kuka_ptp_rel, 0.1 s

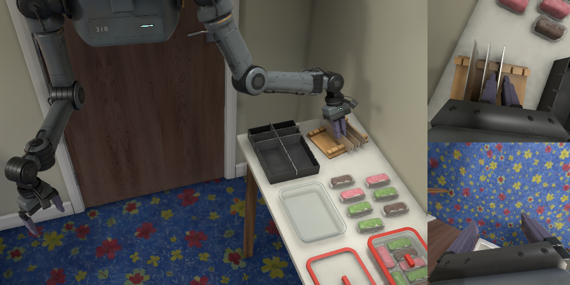R joints 2 -5 11 98 20 -97 102, 441 -296 150, 7 11 -99, 73 -68 -2, 94. L joints 16 18 118 64 -14 -74 97, 95 738 56, 41 17 -90, 39 -92 -1, 16. Torso joints 628. Base. Camera 1463 115 1429, -71 7 -70, 11 99 -1

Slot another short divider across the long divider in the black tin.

L: GRIP(1.9)
